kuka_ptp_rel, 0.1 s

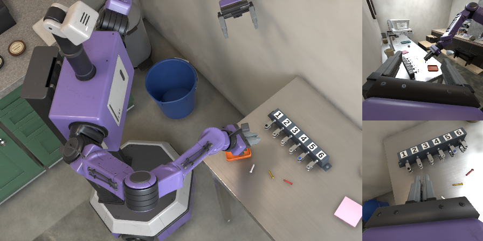R joints 119 34 45 112 36 30 73, 581 -65 949, 62 40 -68, 54 -84 0, 8. L joints 149 75 23 102 32 -65 86, 518 249 1148, 28 -96 -7, -95 -26 -18, 94. Torso joints 750. Camera 652 -820 2558, -18 44 -88, 98 12 -14

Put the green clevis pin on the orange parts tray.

R: PTP_REL {A1 -2.46, A2 1.22, A3 0.60, A4 1.44, A5 -5.07, A6 1.93, A7 1.65}
R: GRIP(6.7)
L: PTP_REL {A1 -0.14, A2 -0.15, A3 0.08, A4 -0.03, A5 0.11, A6 0.06, A7 -0.09}
